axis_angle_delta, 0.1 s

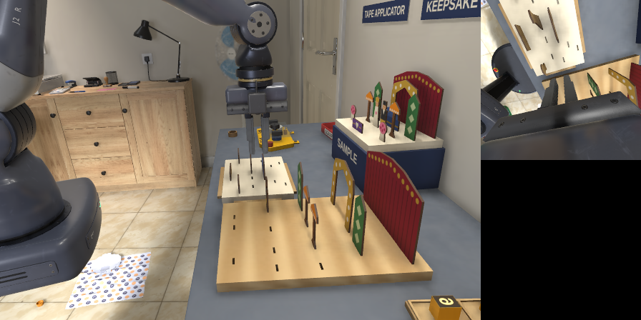R 507 -24 119, -1 -1 -100, 96 -29 0, 14. Base. Camera 312 -594 336, 25 89 -37, 95 -29 -7

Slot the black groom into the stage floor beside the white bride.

position: -0.7 -4.3 -0.5; rotation: -0.99 0.14 0.05 0.3
